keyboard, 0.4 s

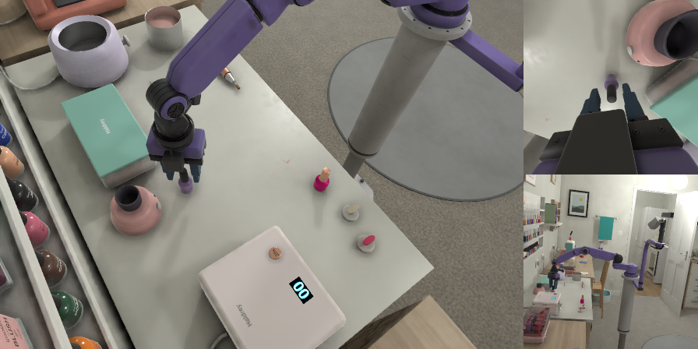R -114 629 376, 0 100 0, -100 0 7, 42. Camera 695, 6 86 51, 100 -7 0

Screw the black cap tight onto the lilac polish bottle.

> w1 q45
